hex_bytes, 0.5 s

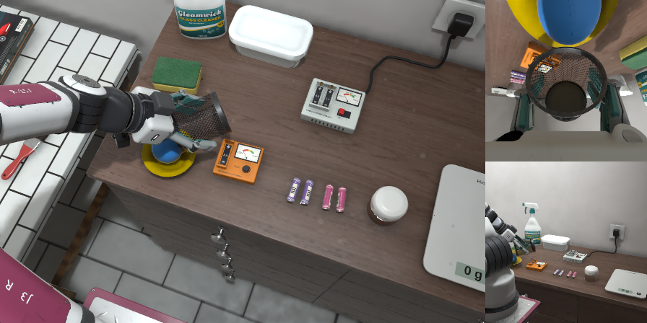R -95 750 392, 63 74 24, -35 0 94, 77. Camera 834, -2 92 39, 100 2 0

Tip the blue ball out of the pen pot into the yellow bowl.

69B8267427E6B2792B752
